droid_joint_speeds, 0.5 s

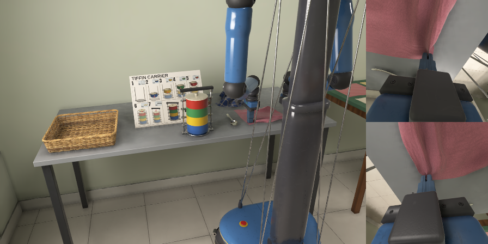R joints -10 -21 105 0 -83 -79, 292 -177 22, 0 0 -100, 100 -1 0, 3. L joints -39 -12 97 0 -85 -52, 293 45 21, 0 0 -100, -100 1 0, 2. Torso joints 807. Base. Camera -1108 702 715, 89 -17 -42, -21 -98 -4

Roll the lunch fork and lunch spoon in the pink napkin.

[0.01, -0.02, -0.01, 0.01, 0.03, -0.01, 0.95, -0.02, -0.02, -0.01, 0.00, 0.03, 0.02, 1.00, -0.001, 0.000, 0.000, 0.000]
